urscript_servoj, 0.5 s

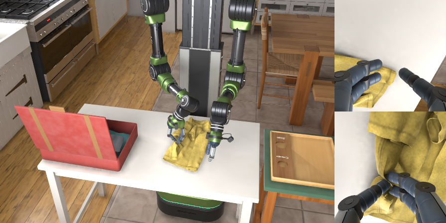R joints -40 0 93 -36 -107 -71, 393 -34 54, 0 4 -100, -25 97 4, 0, tips 0 -8 146, 12 4 147, -12 3 146. L joints -6 -1 101 -2 -60 -164, 525 161 97, 0 -14 -99, 99 12 -2, 26, tips 0 22 145, 12 -21 147, -12 -21 147. Torso joints 713. Base. Camera 1833 291 1232, -80 -21 -56, -24 97 -1
servoj([-0.6986, 0.0047, 1.6188, -0.6237, -1.8732, -1.2340]) # right
rq_move(255) # right
set_thumb([0.000, -0.008, 0.146]) # right
set_index([0.012, 0.004, 0.147]) # right
set_middle([-0.012, 0.003, 0.146]) # right
servoj([-0.1018, -0.0162, 1.7580, -0.0432, -1.0511, -2.8565]) # left
rq_move(203) # left
set_thumb([0.000, 0.022, 0.145]) # left
set_index([0.012, -0.021, 0.147]) # left
set_middle([-0.012, -0.021, 0.147]) # left
set_torso([0.713])
set_base([0.000, 0.000, 0.0000])

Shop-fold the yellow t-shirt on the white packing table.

servoj([-0.7391, 0.0578, 1.5059, -0.6234, -1.8923, -1.1414]) # right
set_thumb([0.000, 0.024, 0.125]) # right
set_index([0.012, -0.023, 0.132]) # right
set_middle([-0.012, -0.020, 0.132]) # right
rq_move(202) # left
